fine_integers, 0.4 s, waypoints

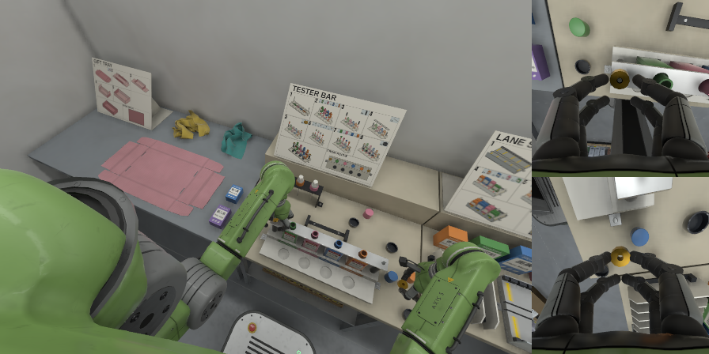R 412 -319 94, 0 1 -100, 99 -14 0, 21, tips 18 -18 147, 18 19 146, -18 9 144, -18 -8 143. L 427 141 143, 1 0 -100, 9 -100 0, 32, tips 19 24 147, 18 -24 146, -18 -24 146, -18 24 146. Base. Camera 101 29 852, 55 24 -80, 40 -92 0
41178,-31941,9360,-23700,-20540,-72,2131,1823,-1816,14660,1842,1915,14629,-1842,900,14361,-1842,-755,14321,42747,14145,14255,31376,1444,92,3247,1851,2419,14692,1842,-2427,14647,-1842,-2397,14642,-1842,2386,14625,0,0,0

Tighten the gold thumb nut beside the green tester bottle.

43665,-31847,9516,-16119,-26887,-73,631,1823,-1184,14428,1842,938,14327,-1842,881,14358,-1842,-776,14325,42726,14142,14269,31377,1444,94,3266,1851,2417,14696,1842,-2430,14650,-1842,-2428,14649,-1842,2416,14633,2,-4,1
